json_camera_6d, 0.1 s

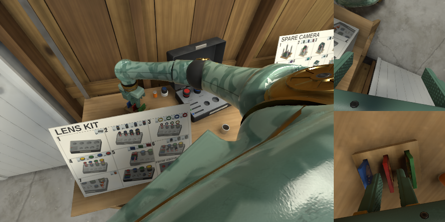R -155 -36 742, 0 57 82, 84 44 -31, 24. L -414 192 252, 0 58 81, -91 34 -24, 110. Base. Head -42 55. Camera 1443, 0 -57 -82
{"right": {"position": [-0.155, -0.036, 0.742], "rotation": [0.539, -0.692, 0.480, 0.842, 0.441, -0.310], "gripper": 0.024}, "left": {"position": [-0.414, 0.192, 0.252], "rotation": [0.418, 0.740, -0.527, -0.908, 0.339, -0.245], "gripper": 0.110}, "base": [0.000, 0.000, 0.000], "head": [-0.734, 0.959]}

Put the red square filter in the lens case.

{"right": {"position": [-0.154, -0.033, 0.746], "rotation": [0.540, -0.692, 0.479, 0.842, 0.443, -0.308], "gripper": 0.024}, "left": {"position": [-0.414, 0.192, 0.252], "rotation": [0.418, 0.740, -0.527, -0.908, 0.339, -0.245], "gripper": 0.110}, "base": [0.000, 0.000, 0.000], "head": [-0.732, 0.958]}
